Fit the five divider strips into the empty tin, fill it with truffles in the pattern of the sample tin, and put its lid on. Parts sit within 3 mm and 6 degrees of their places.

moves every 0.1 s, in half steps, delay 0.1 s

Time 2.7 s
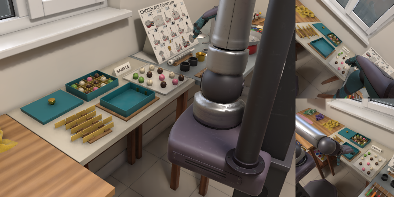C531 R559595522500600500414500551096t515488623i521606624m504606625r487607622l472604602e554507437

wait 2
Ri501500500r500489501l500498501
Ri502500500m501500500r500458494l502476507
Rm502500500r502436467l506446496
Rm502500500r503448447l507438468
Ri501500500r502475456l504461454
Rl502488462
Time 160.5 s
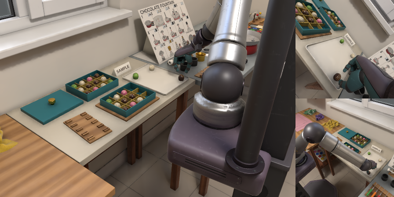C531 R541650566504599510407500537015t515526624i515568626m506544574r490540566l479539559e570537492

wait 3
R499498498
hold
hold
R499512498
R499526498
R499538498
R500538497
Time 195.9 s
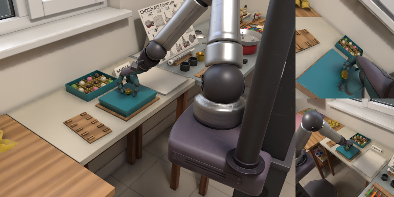C531 R481652516498600498417499555042t515518624i524575625m506575625r490540566l479539559e556530487

R503508498m500502501
R502500496
R500490497
R500488497m500501501
Rt500499500
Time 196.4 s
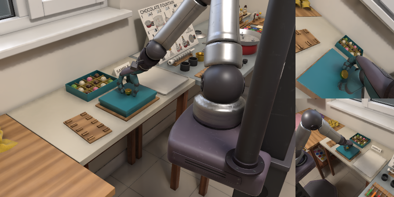C531 R481651515499600497417500555042t515519625i524575625m506576625r490540566l479539559e555529486

Rm500499500
hold
hold
R502476499
R503450498
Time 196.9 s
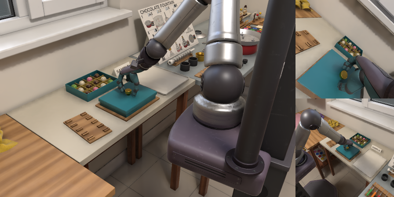C531 R481650515498600498417500555042t515518625i524575625m506576626r490540566l479539559e556528485

R511422492
R523406480
R542404466
R556410455e514434362
R558428454
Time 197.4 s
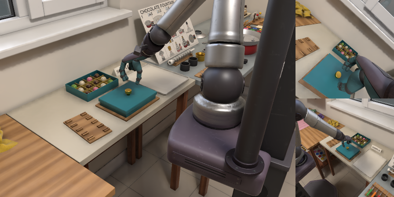C531 R485634512498600498417499555042t515518625i524575625m506576626r490540566l479539559e555516468

R548446461
R531470474
R516486488
hold
hold
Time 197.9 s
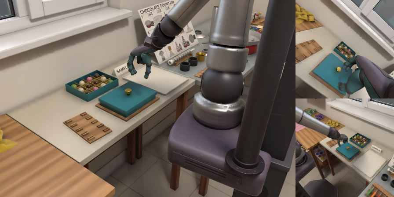C531 R493625506498600498417499555042t515518625i524575625m506576626r490540566l479539559e557509449

hold
hold
hold
hold
hold
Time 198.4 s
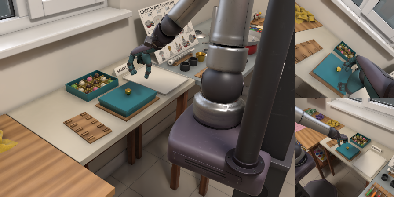C531 R493625506498600498417500555042t515518625i524575625m506576626r490540566l479539559e557509449

hold
hold
hold
hold
hold
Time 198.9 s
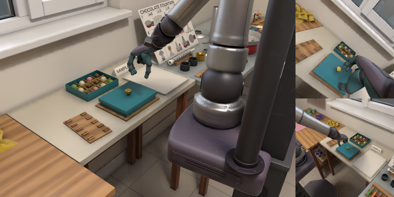C531 R493625506498600498417500555042t515518625i524575625m506576626r490540566l479539559e557509449

done
